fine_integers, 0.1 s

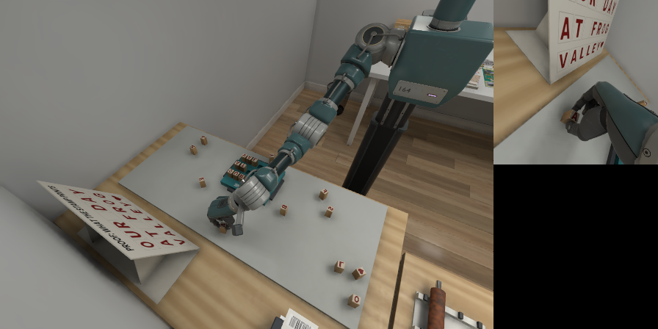R 695 -374 872, 1 0 -100, 32 -95 0, 9, tips 15 27 125, 16 60 126, 6 43 74, -10 40 66, -22 39 59. Base. Camera 947 -89 1572, -56 -38 -74, -52 85 -4
69492,-37417,87163,30988,5035,136,936,1510,2743,12467,1568,6028,12627,639,4330,7429,-956,4049,6594,-2162,3935,5913,0,0,0

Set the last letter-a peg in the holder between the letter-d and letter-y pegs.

69484,-37435,87166,30990,5031,131,0,1507,3007,12452,1611,5618,12590,633,4348,7387,-956,4050,6606,-2145,3937,5918,-4,-18,1
